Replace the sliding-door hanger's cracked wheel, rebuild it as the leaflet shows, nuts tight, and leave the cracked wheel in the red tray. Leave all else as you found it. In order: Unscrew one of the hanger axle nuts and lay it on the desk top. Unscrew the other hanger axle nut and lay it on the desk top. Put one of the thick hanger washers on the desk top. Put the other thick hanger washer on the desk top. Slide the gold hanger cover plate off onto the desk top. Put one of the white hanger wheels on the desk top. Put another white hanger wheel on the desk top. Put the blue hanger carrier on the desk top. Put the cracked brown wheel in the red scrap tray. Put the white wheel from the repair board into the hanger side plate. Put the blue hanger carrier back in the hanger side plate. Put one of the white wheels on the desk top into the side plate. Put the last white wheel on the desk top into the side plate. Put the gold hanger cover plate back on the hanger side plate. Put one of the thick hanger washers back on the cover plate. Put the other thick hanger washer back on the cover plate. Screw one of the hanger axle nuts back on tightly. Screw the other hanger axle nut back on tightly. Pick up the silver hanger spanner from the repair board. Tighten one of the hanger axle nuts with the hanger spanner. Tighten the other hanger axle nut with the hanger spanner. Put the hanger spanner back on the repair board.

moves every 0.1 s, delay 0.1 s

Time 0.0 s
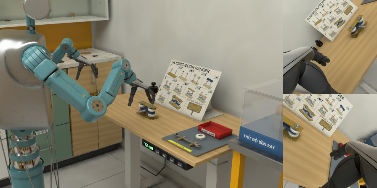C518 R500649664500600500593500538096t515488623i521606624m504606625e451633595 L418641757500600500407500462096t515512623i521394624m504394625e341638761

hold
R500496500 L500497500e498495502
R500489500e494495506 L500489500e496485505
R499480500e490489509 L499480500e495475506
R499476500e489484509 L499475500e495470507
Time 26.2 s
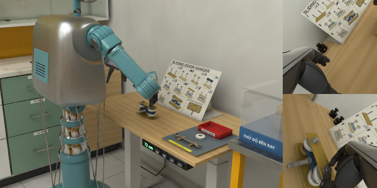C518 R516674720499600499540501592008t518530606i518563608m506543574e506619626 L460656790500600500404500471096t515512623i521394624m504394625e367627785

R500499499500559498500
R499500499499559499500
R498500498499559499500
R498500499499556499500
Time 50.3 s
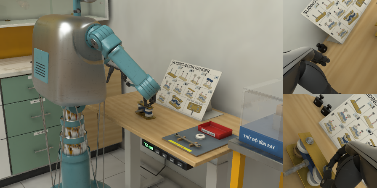C518 R512674720501600499551501586002t518534606i519558608m507544567e508618628 L460656790500600500404500471096t515512623i521394624m504394625e367627785

R499500501500453501500
R499500501501456502500e528465513
R500499501501459501500
R501499501500462500500
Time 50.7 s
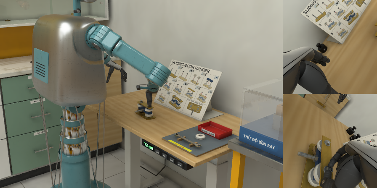C518 R512674720500600499485501599002t518534606i519558608m507544567e520603629 L460656790500600500404500471096t515512623i521394624m504394625e367627785

R500500501500461501500
R499500501500457501500
R499499501500454501500
R498499500500450501500
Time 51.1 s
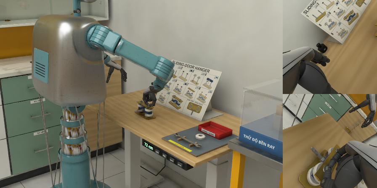C518 R512674721501600500432501573002t519534606i519558608m507544567e524599638 L460656790500600500404500471096t515512623i521394624m504394625e367627785

R498500500500446501500
R498500500499443500500e497499554
R498499499499443500500
R498499499499443500500
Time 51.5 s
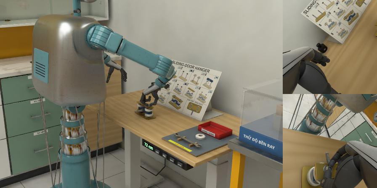C518 R511674721500600501400500504002t519534606i519558608m507544567e524600657 L460656790500600500404500471096t515512623i521394624m504394625e367627785

R498500498499444500500e490493547
R498500498499444500500
R499499498499449500500
R499499499499468500500e495495519
